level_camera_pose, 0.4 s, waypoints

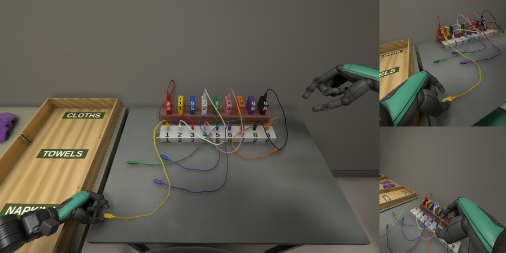R 300 290 338, -57 82 4, -33 -27 90, 13, tips 15 27 125, 15 67 126, 6 44 74, -10 40 66, -22 39 59. L -274 608 174, 48 87 -6, -10 -1 -99, 11, tips 15 -29 125, 15 -66 125, 6 -43 74, -10 -40 66, -21 -39 59. Base. Head 0 48. Camera 644, 0 75 66, 100 0 0
R575573334443582504467473590013t500500500i500500500m500500500r500500500l500500500 L432652293548587494490499401011t500500500i500500500m500500500r500500500l500500500 B500500500 E500500

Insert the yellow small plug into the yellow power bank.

R575573334443582504467473590012r500500499l500500499 L431654293549587493490498401005t500494498i501505499m500500499l499500499 E499499
